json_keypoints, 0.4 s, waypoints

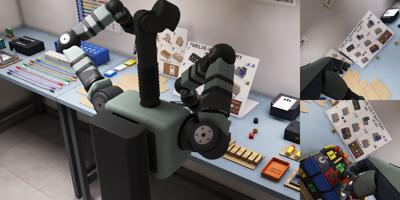R 435 61 134, 6 -3 -100, 99 14 5, 13, tips 13 27 104, 20 52 105, 5 53 105, -8 36 47. L 434 360 401, 0 0 -100, -100 0 0, 81, tips 13 10 103, 18 -89 104, 3 -89 105, -11 -90 102. Base. Camera -802 -742 1087, 65 57 -50, 63 -77 -6
{"right": {"points": [427.7, 63.8, 254.0, 418.3, 58.3, 133.4, 451.1, 63.1, 135.2], "thumb": [12.8, 26.8, 104.2], "index": [20.1, 51.8, 105.1], "middle": [4.6, 53.4, 105.4], "ring": [-8.2, 35.9, 47.5]}, "left": {"points": [433.8, 359.8, 520.7, 383.4, 359.7, 400.8, 484.0, 359.6, 400.7], "thumb": [12.6, 10.3, 103.3], "index": [17.7, -89.0, 104.3], "middle": [3.4, -89.5, 105.3], "ring": [-10.5, -90.1, 102.1]}, "base": [0.0, 0.0, 0.000]}

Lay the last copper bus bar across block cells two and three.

{"right": {"points": [425.7, 59.5, 249.0, 425.0, 58.3, 128.6, 444.7, 61.4, 130.1], "thumb": [12.5, 36.6, 101.2], "index": [19.7, 50.0, 104.6], "middle": [5.3, 46.2, 102.4], "ring": [-8.1, 35.1, 47.9]}, "left": {"points": [434.2, 359.7, 520.6, 383.7, 359.5, 400.6, 484.3, 359.5, 400.5]}, "base": [-0.1, -0.1, 0.000]}
